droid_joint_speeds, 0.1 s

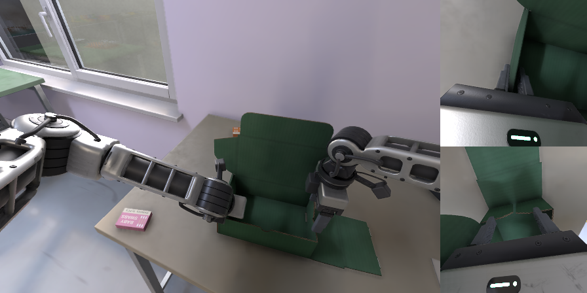R joints 82 32 -99 89 -97 77 -30, 473 -134 84, 1 1 -100, -100 3 -1, 80. L joints 76 30 -110 107 -145 68 -86, 465 92 38, 53 -1 -85, -3 -100 -1, 17. Torso joints 422. Base. Camera 120 22 528, 76 20 -62, 25 -97 0

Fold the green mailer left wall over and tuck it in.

[-0.01, -0.01, 0.00, -0.02, 0.00, 0.00, -0.01, 0.27, -0.07, -0.19, -0.09, -0.21, -0.05, 0.15, -0.01, 0.86, 0.000, 0.000, 0.000, 0.00]
